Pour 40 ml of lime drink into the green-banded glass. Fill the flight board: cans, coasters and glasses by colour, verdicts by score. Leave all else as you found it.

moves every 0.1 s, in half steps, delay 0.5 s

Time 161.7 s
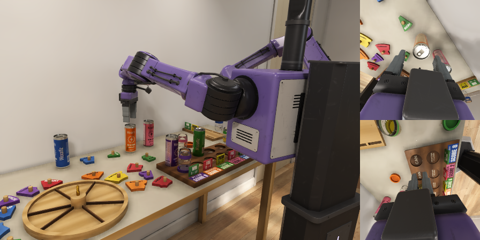C514 R559580552500600500569500428015e629484532 L444581540500600499517501598075e473516461

L502512501
L502534504
L504556505
L502568504
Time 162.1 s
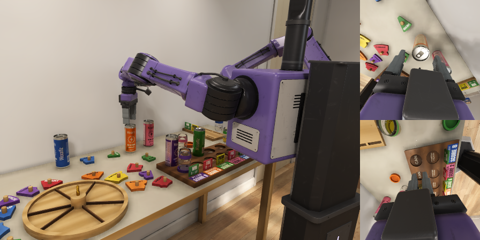C514 R559580552500600500569500428015e629484532 L444582540500600500517500599075e473517461

L502566501
L500556500
L500538500
L500522500
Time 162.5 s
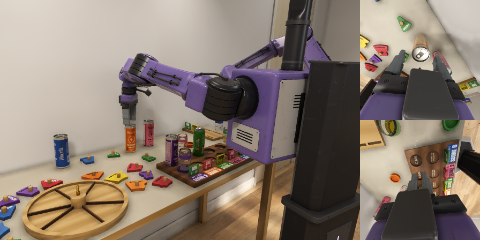C514 R559580552500600500569500428015e629484532 L444584540500600500517500599075e473518462

hold
hold
hold
L501500498500500500494
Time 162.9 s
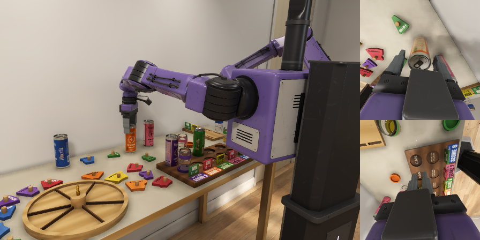C514 R559580552500600500569500428015e629484532 L445595541500600500517500599075e473523463

hold
L500498500500500500494
hold
L500498500500500500494
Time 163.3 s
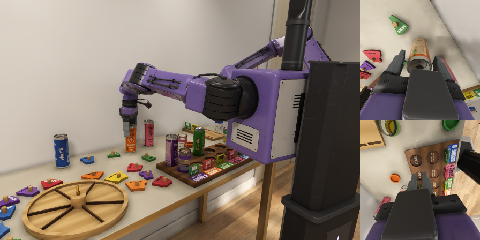C514 R559580552500600500569500428015e629484532 L445598541500600500517500599075e473525463

hold
L500500500500500500494
hold
L500500500500500500494
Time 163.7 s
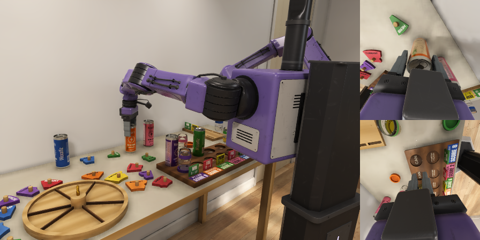C514 R559580552500600500569500428015e629484532 L445598540500600500517500599063e473525463

hold
L500498500
L500482500
L501458498
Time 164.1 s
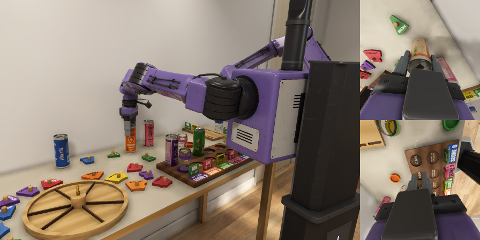C514 R559580552500600500569500428015e629484532 L445598541500600500517500599053e473525463

L506426499500502500500
L516406494500504500500
L541404482500512500500
L570420468500518500500
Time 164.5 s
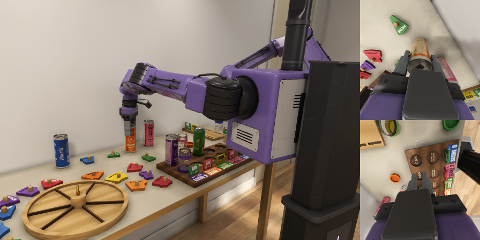C514 R559580552500600500569500428015e629484532 L445598541500600500517500599053e473525463

L597448457500526500500
L611474450500530500500
L621490446498534499500
L624498446498534499500
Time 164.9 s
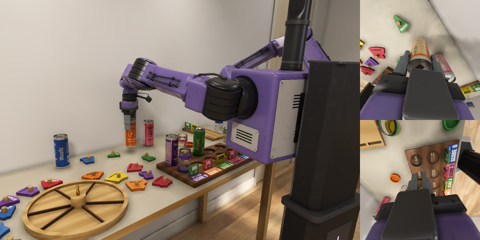C514 R559580552500600500569500428015e629484532 L445589540500600500518500598053e472520462

L624500446499534497500
L624500446499534497500
L622498445498534499500
L624498446500534500500
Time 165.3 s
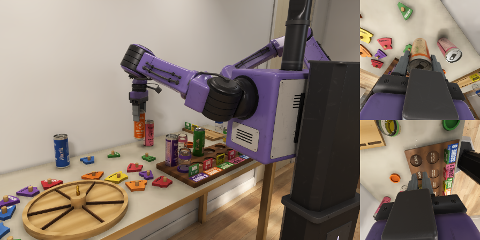C514 R559580552500600500569500428015e629484532 L459578534499600500530500595053e469510452

L621500446500534500500
L617506449500532500500
L602524456498528499500
L582544464499522497500
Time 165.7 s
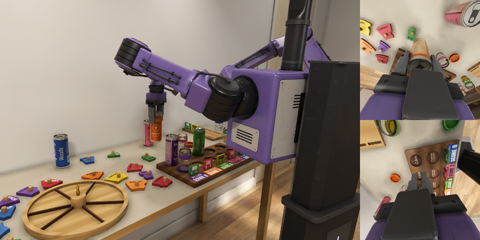C514 R559580552500600500569500428015e629484532 L479578525500600500548500588053e466506444

L555560477499514497500
L528562487
L511546495
L504524498500502500500
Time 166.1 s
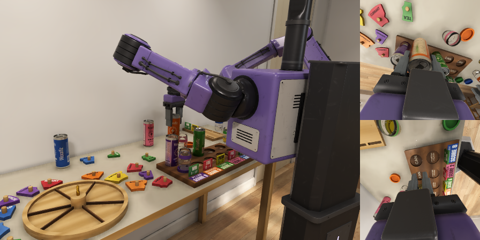C514 R559580552500600500569500428015e629484532 L499579516499600500564500577053e466504442

hold
hold
hold
hold
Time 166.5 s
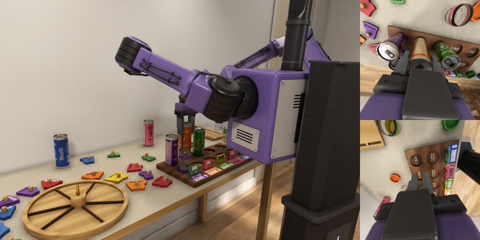C514 R559580552500600500569500428015e629484532 L510587512500600500572500570053e467506445

L502502501
L502508501
L503516499502500501500
L503522499
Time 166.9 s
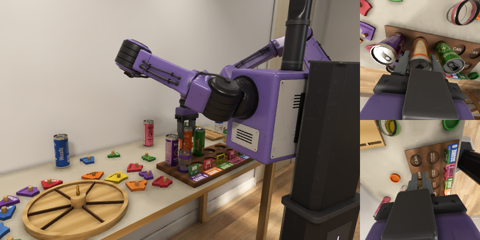C514 R559580552500600500569500428015e629484532 L511590512500600500572500569053e466507446

L501524498
L500520500
L500512500
hold
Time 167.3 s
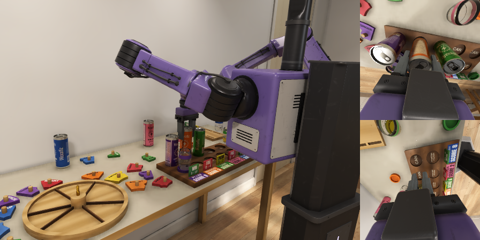C514 R559580552500600500569500428015e629484532 L511591512500600500572500569053e467508446

hold
hold
L500500500500500500515
hold
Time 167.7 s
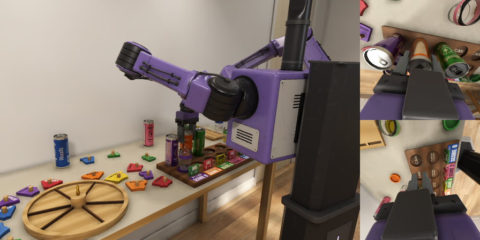C514 R559580552500600500569500428015e629484532 L511595512500600501572500569053e466509447

hold
hold
R504500505 L500496500
R522500525 L500476500
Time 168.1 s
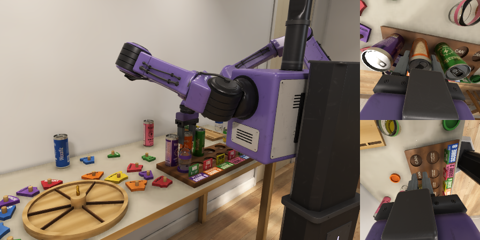C514 R559580552500600500569500428015e629484532 L511596512500600501572500569053e466509447

R547500551 L499450502
R570498579e558518518 L492426509502500501500
R584498593e568524522 L480414523503500502500
R591500601e568530522 L455432549507500507500
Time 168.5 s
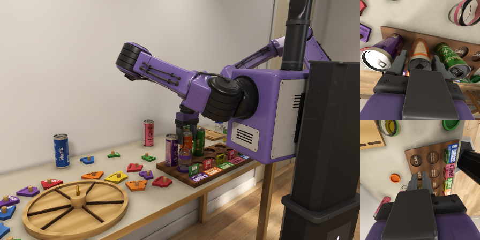C514 R559580552500600500569500428015e629484532 L511596512500600501572500569068e466510447

R594502604e564530517 L432458572510500510500
R590502602e558530515 L415484590513498513500
R586500597e549530514 L407494599514498515500
R571500577e537524510 L406498600514500515500
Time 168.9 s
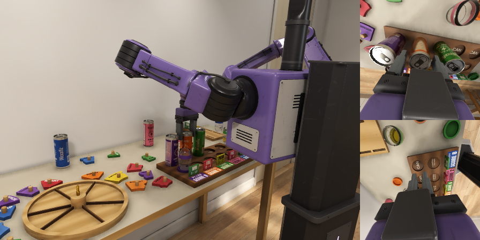C514 R565580559500600500569500428015e634485534 L510589512500600501572500569068e467507446

R552500555501500498500e524518507 L407500599514500515500
R530500530 L407498599516500516500
L405500598516500516500
L404498599516500516500
